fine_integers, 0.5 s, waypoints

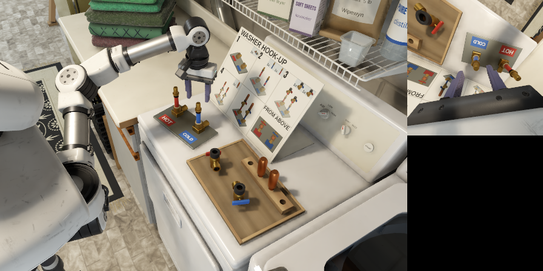R 725 172 1079, 1 0 -100, -52 85 -1, 51. Base. Camera 200 -501 1730, 45 56 -70, 78 -63 0
72484,17213,107887,-8527,30160,-75,5137,0,0,0

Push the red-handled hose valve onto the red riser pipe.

69364,9488,109771,-13365,28377,-148,5115,-27,-16,0
